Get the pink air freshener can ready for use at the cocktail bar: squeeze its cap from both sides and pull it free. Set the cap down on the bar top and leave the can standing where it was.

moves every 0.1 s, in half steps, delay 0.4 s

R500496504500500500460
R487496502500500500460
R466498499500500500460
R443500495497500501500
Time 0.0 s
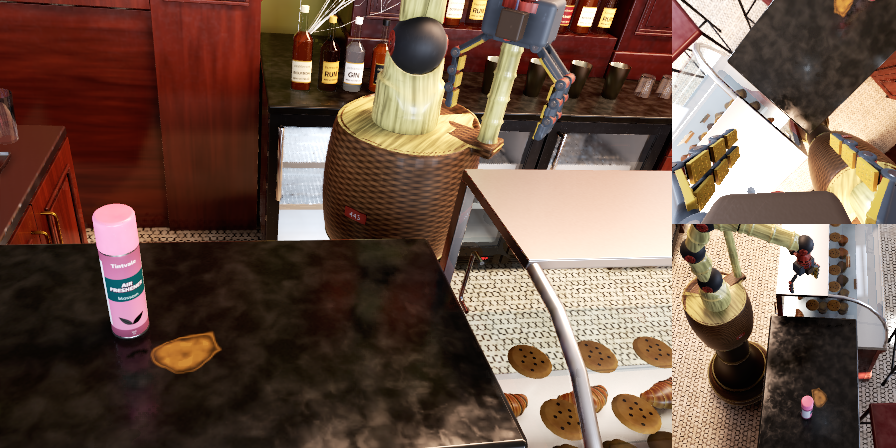C534 R569579441501600501419500559132e558480541

R424500492497500501460
R409500490498500503460
R399504488497502505500
R394506488495502504500
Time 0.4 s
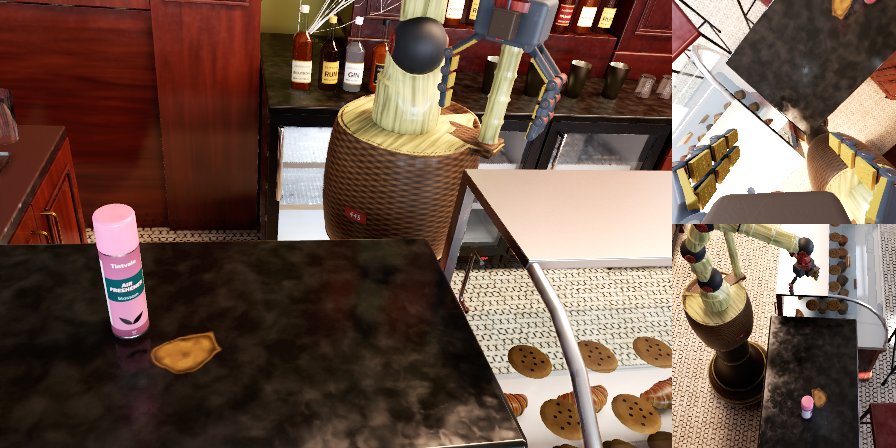C534 R563579440501600500419501559125e557480541

R391508489495502504500
R390510491495500504500
R390514491494500506500
R390514491494500506500
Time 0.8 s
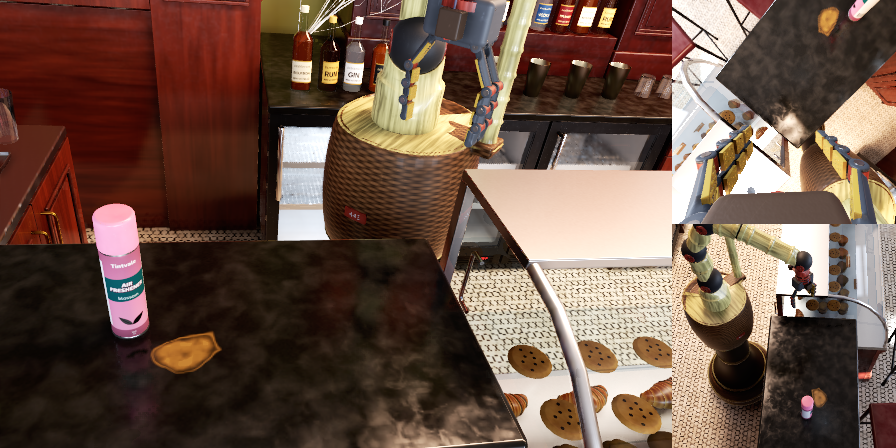C534 R543580436500600498420501560089e554480538

R392516492496502507500
R392518492496502507500
R393520490494500506500
R393520490494500506500
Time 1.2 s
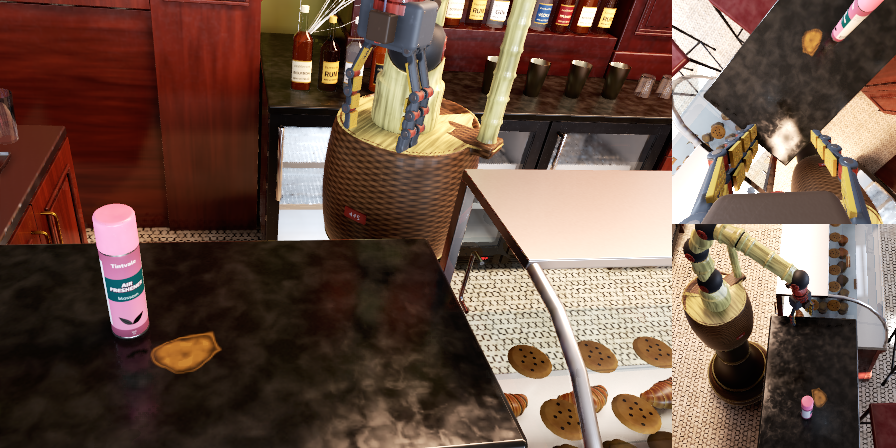C534 R521584433498600495420501560085e549482533

R393522490494502506500
R393524490494502506500
R394526488494500506500
R397528487496500507500
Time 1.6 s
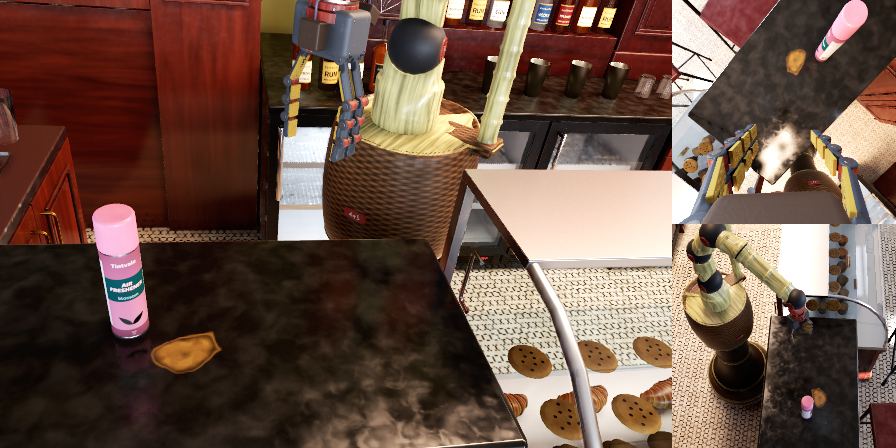C534 R498588430495600492420501560085e542484527

R398530486496502507500
R397532483
R400534482495500504500
R408534480495500504500
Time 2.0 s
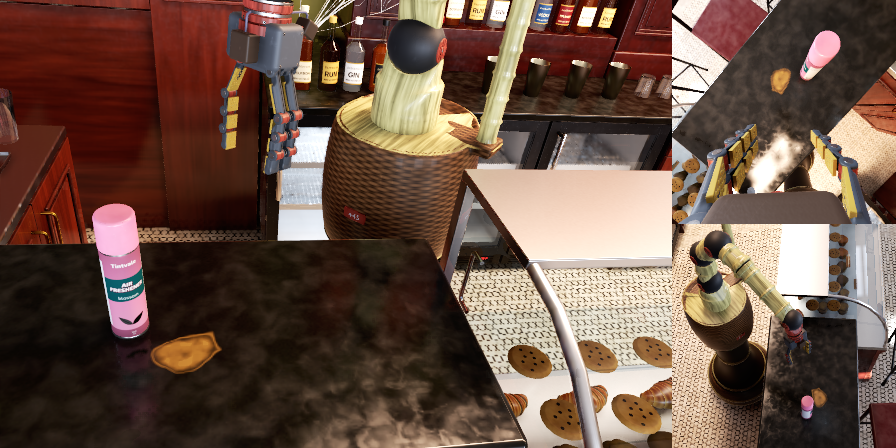C534 R476594427493599489421501561085e532489520

R422532479
R441526478
R461522480
R480514486
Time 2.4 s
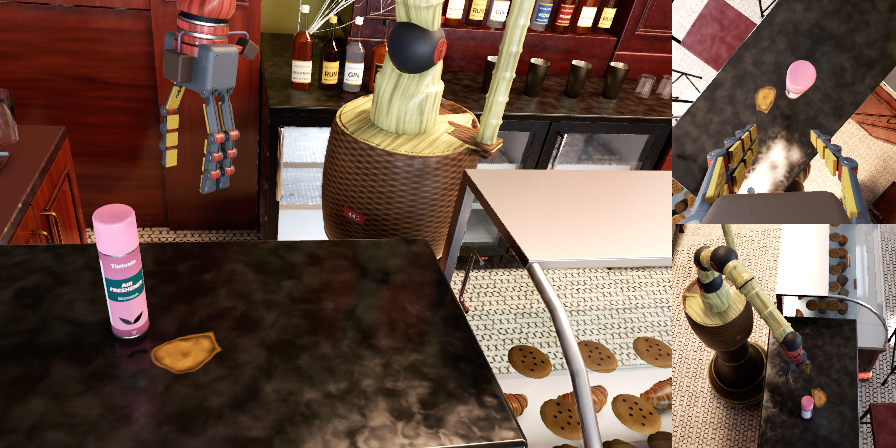C534 R456602423491599487421501561085e521496512

R494504494
hold
hold
hold
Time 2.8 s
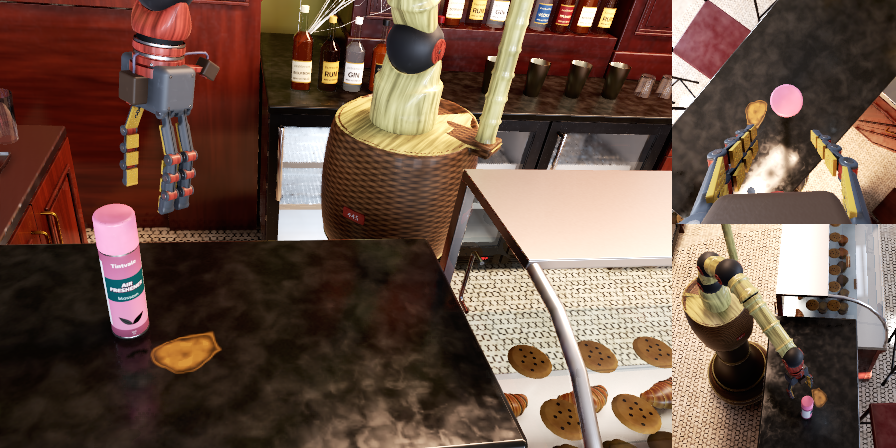C534 R446607418490599487421500562085e514502506

hold
hold
R500496504
hold
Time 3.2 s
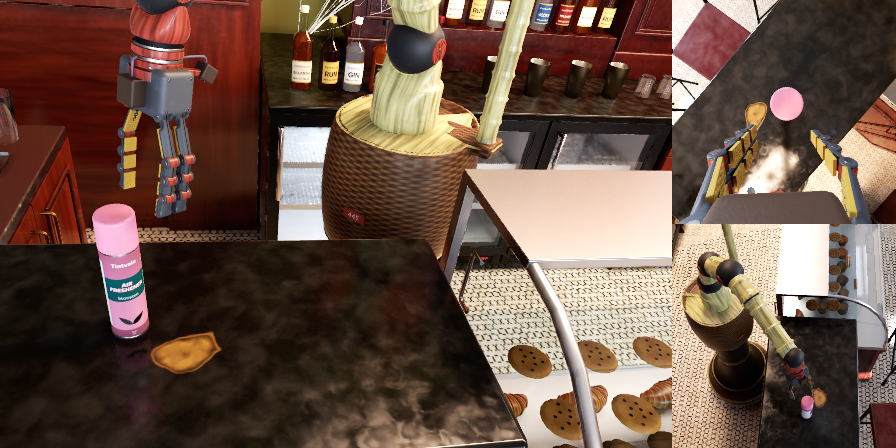C534 R446607418490599486421500562085e514502506

hold
hold
hold
R490508497503500499491
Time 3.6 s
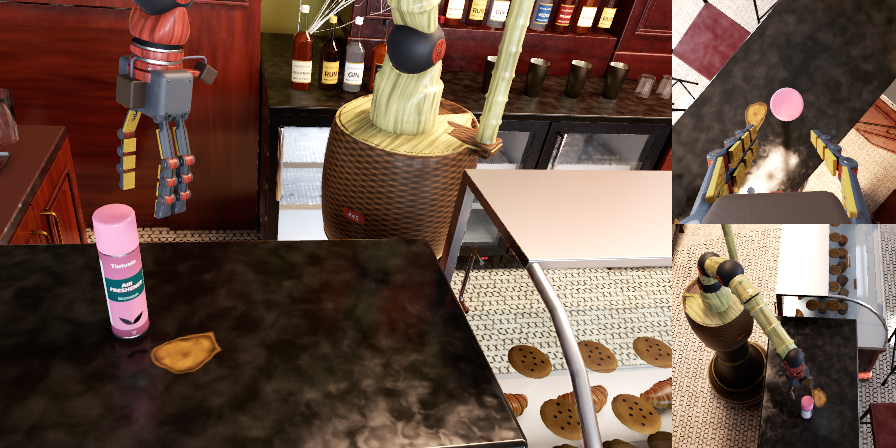C534 R446607418490599486421500562085e514502506

R480520486505500496500
R469532478509500492500
R465536473513502489500
R467536472513502489500
R473530475511500493500
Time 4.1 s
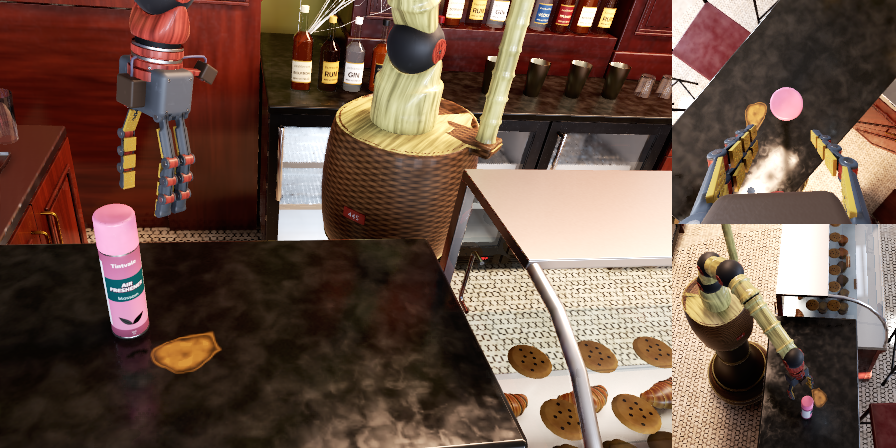C534 R445609417491599488421500561085e512504503

R482520483507500495500
R490512490504500498500
R497504498
hold
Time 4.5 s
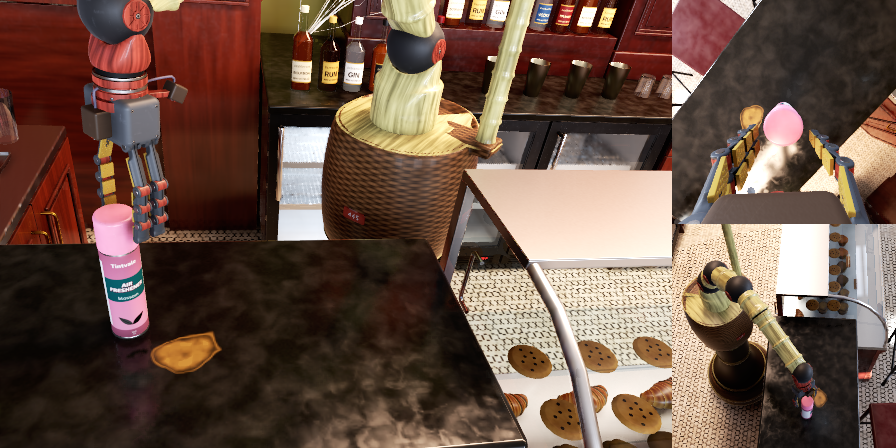C534 R438616411498600497422500562076e502518492

hold
hold
R499498502500500500474
hold
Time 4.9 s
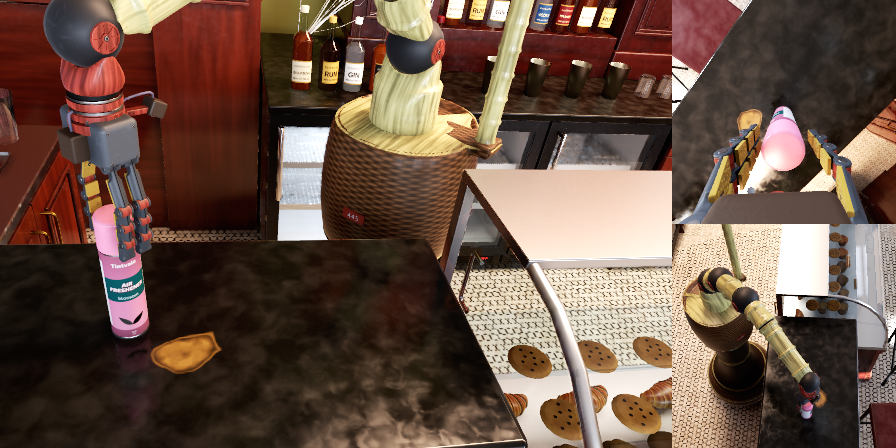C534 R436619408500600500421500562076e500522489

hold
hold
hold
hold
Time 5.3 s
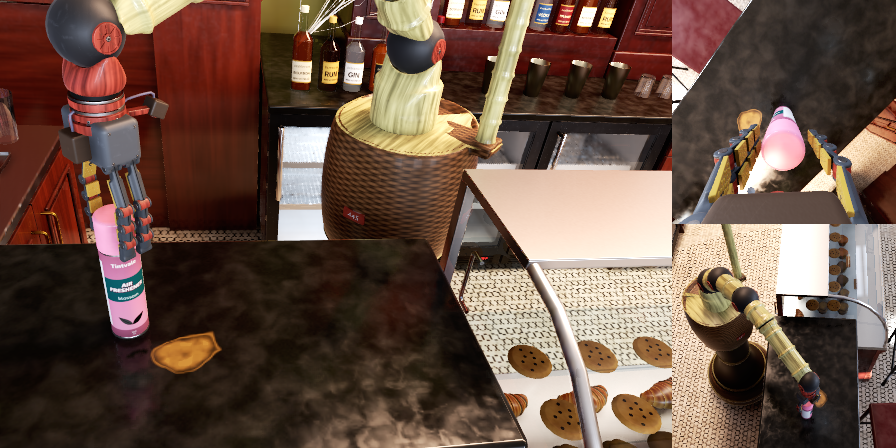C534 R436619408500600500421500562076e500523489

hold
hold
hold
R500502504
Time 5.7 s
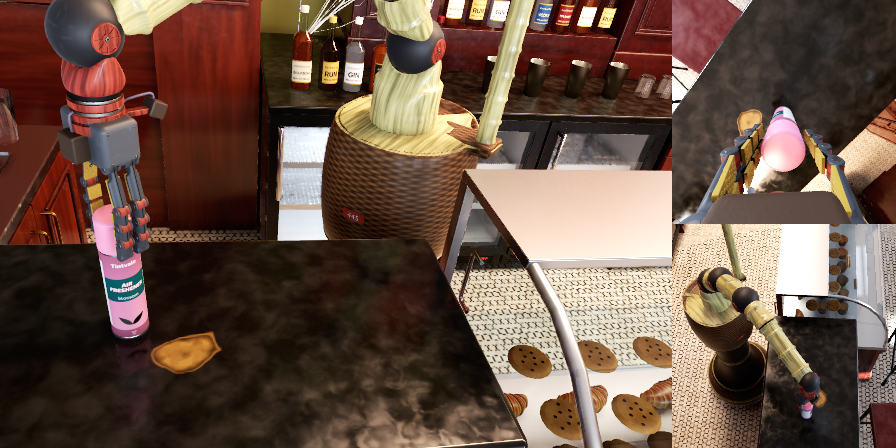C534 R436619408500600500421500562057e500522489

R500506504
R500512504
R498516503
R498520503
R498522503
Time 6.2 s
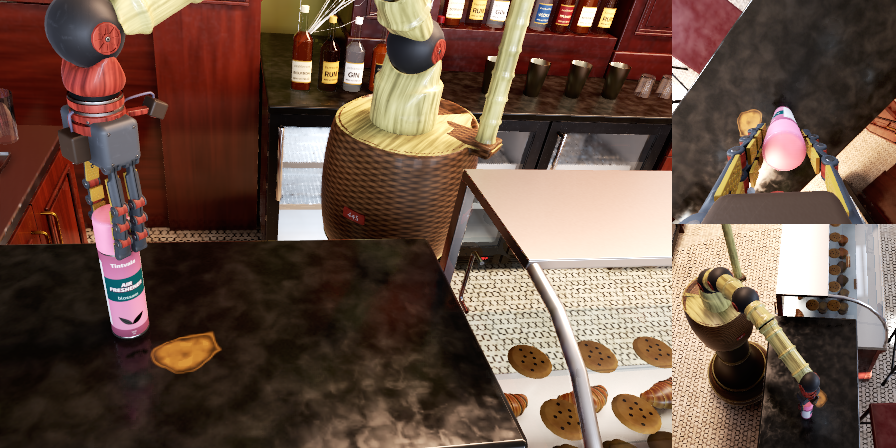C534 R436619408500600500421500562055e500523489

R500526504
R500530504
R498534503
R499498502500500500500
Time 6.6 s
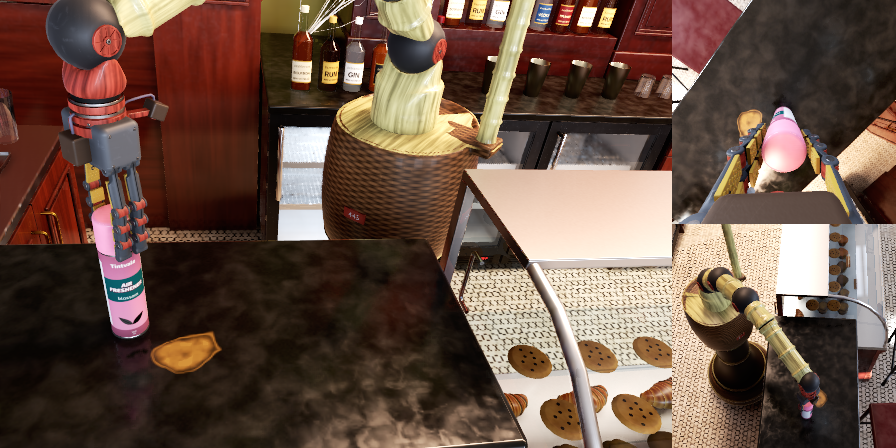C534 R436620408500600499421501562056e499524488

R498498503
hold
R502500508502500501500
R504500509
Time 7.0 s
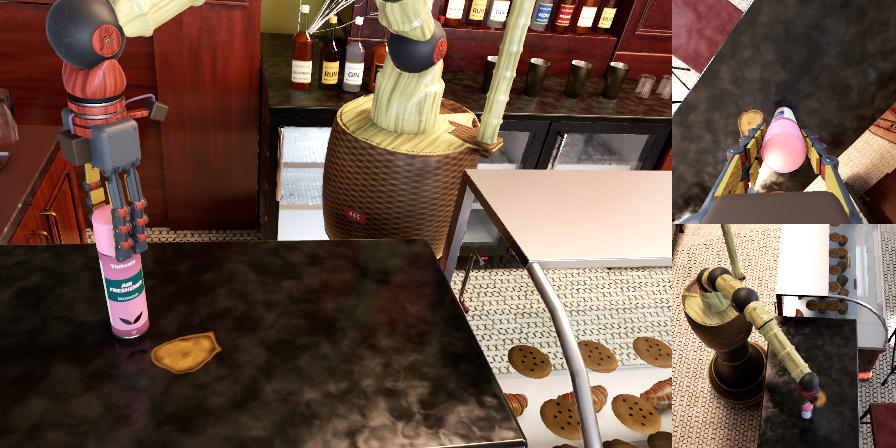C534 R436620408500600499421501562056e499524488

hold
R501498507502502501490
hold
hold
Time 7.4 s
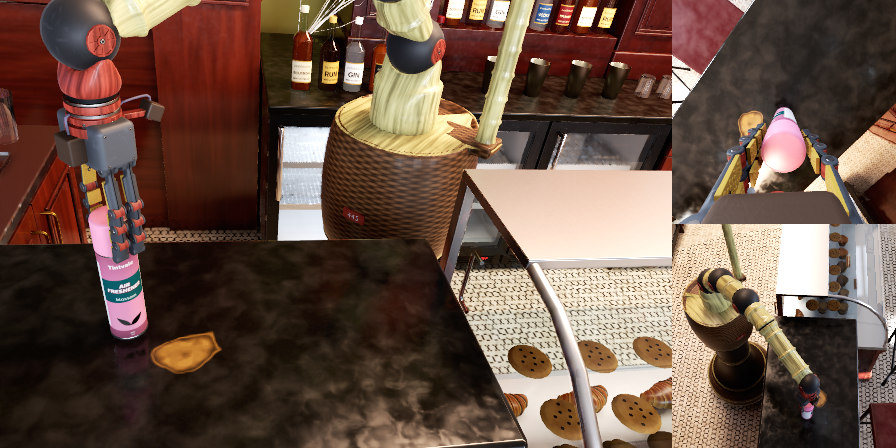C534 R436620407501600499421501562056e500523489

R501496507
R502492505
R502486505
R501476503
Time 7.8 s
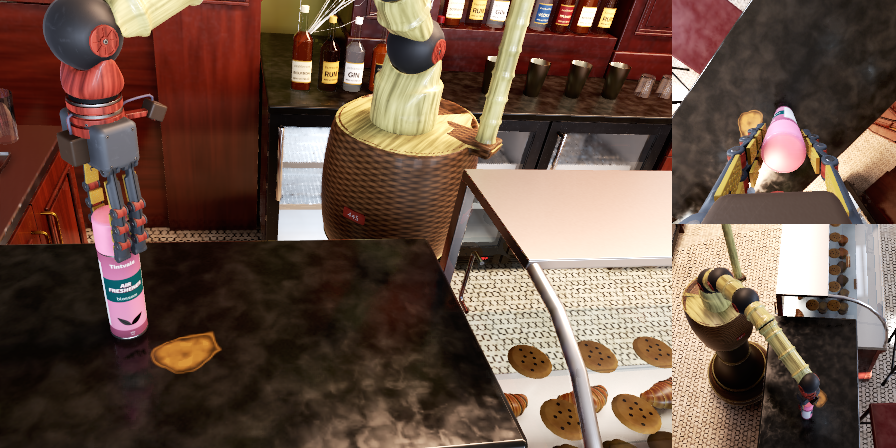C534 R436620408501600499422501562055e500523489

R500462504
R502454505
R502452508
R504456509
